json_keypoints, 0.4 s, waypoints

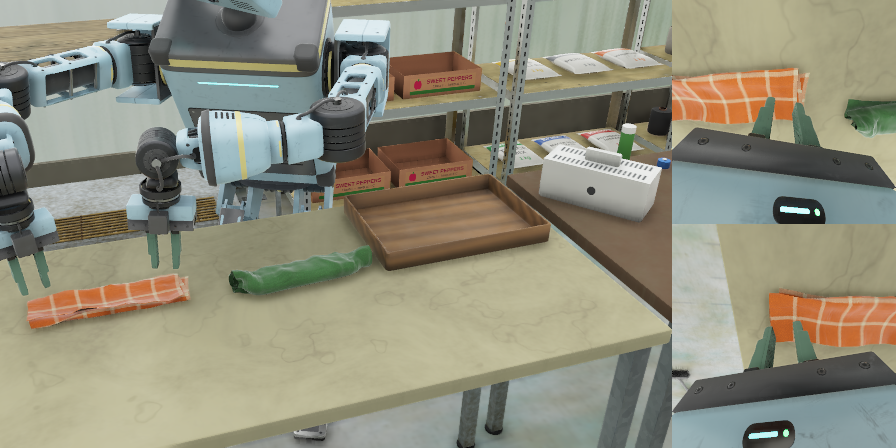R 638 -246 62, -2 5 -100, -69 73 5, 26. L 535 -49 62, 3 -4 -100, -18 98 -5, 26. Base. Camera 1588 417 757, -86 -13 -49, -15 99 0
{"right": {"points": [640.4, -252.2, 181.5, 653.9, -263.0, 60.5, 622.5, -229.7, 62.8]}, "left": {"points": [531.9, -44.2, 181.6, 530.9, -26.9, 60.7, 539.4, -72.0, 62.9]}, "base": [0.0, 0.0, 0.000]}

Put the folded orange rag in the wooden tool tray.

{"right": {"points": [650.7, -251.7, 182.1, 657.7, -264.1, 60.8, 636.4, -223.7, 64.1]}, "left": {"points": [537.9, -36.3, 182.0, 531.8, -23.7, 60.7, 551.9, -64.8, 64.1]}, "base": [0.0, 0.1, 0.000]}
